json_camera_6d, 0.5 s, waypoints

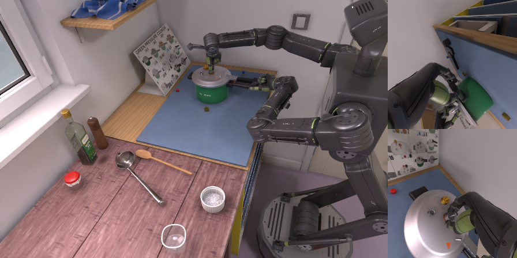R 91 -317 1388, 8 74 67, 12 -67 73, 19, tips 15 29 124, 23 63 125, 7 63 125, -10 41 57, -22 41 52. L 302 -215 1344, -87 4 49, -43 41 -80, 24, tips 15 -27 124, 25 -64 126, 7 -67 125, -10 -43 56, -22 -42 51. Base. Camera 877, -7 -74 -67
{"right": {"position": [0.091, -0.317, 1.388], "rotation": [-0.990, -0.022, 0.141, 0.119, -0.672, 0.731], "gripper": 0.019, "thumb": [0.015, 0.029, 0.124], "index": [0.023, 0.063, 0.125], "middle": [0.007, 0.063, 0.125], "ring": [-0.010, 0.041, 0.057], "little": [-0.022, 0.041, 0.052]}, "left": {"position": [0.302, -0.215, 1.344], "rotation": [0.236, 0.911, 0.338, -0.434, 0.410, -0.802], "gripper": 0.024, "thumb": [0.015, -0.027, 0.124], "index": [0.025, -0.064, 0.126], "middle": [0.007, -0.067, 0.125], "ring": [-0.010, -0.043, 0.056], "little": [-0.022, -0.042, 0.051]}, "base": [0.000, 0.000, 0.000]}

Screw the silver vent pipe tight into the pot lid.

{"right": {"position": [0.093, -0.317, 1.388], "rotation": [-0.964, -0.114, 0.242, 0.256, -0.661, 0.705], "gripper": 0.004, "thumb": [0.016, 0.035, 0.123], "index": [0.023, 0.061, 0.125], "middle": [0.007, 0.061, 0.124], "ring": [-0.010, 0.044, 0.055], "little": [-0.022, 0.042, 0.051]}, "left": {"position": [0.302, -0.215, 1.344], "rotation": [0.236, 0.911, 0.338, -0.433, 0.410, -0.803], "gripper": 0.008, "thumb": [0.014, -0.036, 0.122], "index": [0.024, -0.063, 0.125], "middle": [0.006, -0.058, 0.122], "ring": [-0.010, -0.043, 0.055], "little": [-0.022, -0.042, 0.050]}, "base": [0.000, 0.000, 0.000]}
